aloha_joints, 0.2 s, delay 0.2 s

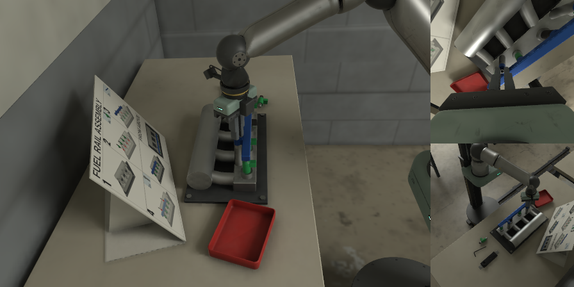R joints 41 44 59 87 -39 71 -119, 603 -36 151, 0 0 -100, -59 -80 0, 8. Torso joints 515. Camera 542 707 729, 12 -77 -63, -99 -10 -8
[0.708, 0.773, 1.027, 1.522, -0.687, 1.236, -2.082, 0.07, 0.515]

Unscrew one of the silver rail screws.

[0.756, 0.837, 1.139, 1.523, -0.782, 1.284, -2.651, 0.21, 0.516]
